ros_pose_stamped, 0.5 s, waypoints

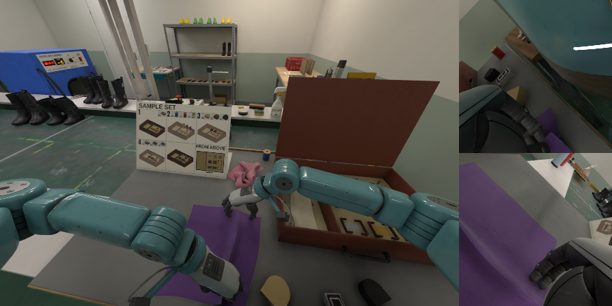R 445 -35 15, 1 0 -100, 22 98 0, 55, tips 15 11 124, 21 81 125, 4 81 125. L 250 18 25, 0 0 -100, 21 98 0, 0, tips 16 -43 122, 20 -57 125, 4 -57 125. Base. Head 0 37. Camera 161 0 489, 80 0 -60, 0 -100 0
right_pose: {position: {x: 0.4446, y: -0.0345, z: 0.0148}, orientation: {x: 0.109, y: 0.994, z: 0.001, w: 0.003}}
right_gripper: {position: 0.0550}
right_thumb: {thumb_x: 0.0153, thumb_y: 0.0111, thumb_z: 0.1240}
right_index: {index_x: 0.0212, index_y: 0.0809, index_z: 0.1253}
right_middle: {middle_x: 0.0040, middle_y: 0.0813, middle_z: 0.1248}
left_pose: {position: {x: 0.2496, y: 0.0184, z: 0.0248}, orientation: {x: -0.107, y: -0.994, z: 0.001, w: 0.001}}
left_gripper: {position: 0.0000}
left_thumb: {thumb_x: 0.0159, thumb_y: -0.0429, thumb_z: 0.1222}
left_index: {index_x: 0.0203, index_y: -0.0572, index_z: 0.1249}
left_middle: {middle_x: 0.0044, middle_y: -0.0571, middle_z: 0.1249}
base: {forward: 0.0000, left: 0.0000, turn_left: 0.000}
head: {pan: 0.001, tilt: 0.649}

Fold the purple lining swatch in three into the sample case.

right_pose: {position: {x: 0.4438, y: -0.0353, z: 0.0115}, orientation: {x: 0.109, y: 0.994, z: 0.000, w: 0.002}}
right_gripper: {position: 0.0234}
right_thumb: {thumb_x: 0.0159, thumb_y: 0.0322, thumb_z: 0.1220}
right_index: {index_x: 0.0212, index_y: 0.0673, index_z: 0.1244}
right_middle: {middle_x: 0.0040, middle_y: 0.0707, middle_z: 0.1246}
left_pose: {position: {x: 0.2500, y: 0.0183, z: 0.0249}, orientation: {x: -0.107, y: -0.994, z: 0.001, w: 0.001}}
left_thumb: {thumb_x: 0.0161, thumb_y: -0.0503, thumb_z: 0.1196}
left_index: {index_x: 0.0200, index_y: -0.0490, index_z: 0.1219}
left_middle: {middle_x: 0.0047, middle_y: -0.0538, middle_z: 0.1235}
head: {pan: 0.003, tilt: 0.648}
